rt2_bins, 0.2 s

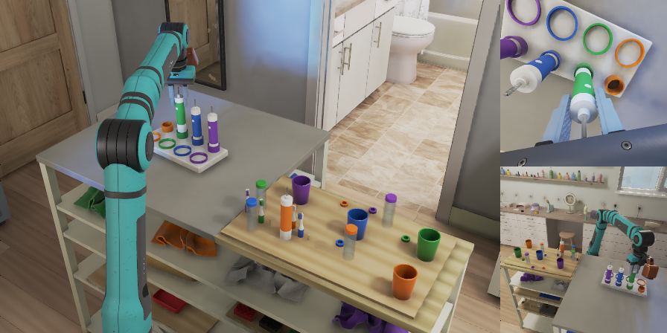R 747 318 1037, 0 0 -100, -45 89 0, 30. Base. Camera -548 -732 1856, 72 43 -55, 51 -86 -1

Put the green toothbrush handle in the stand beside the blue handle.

0 128 128 120 128 128 127 200 128 128 128
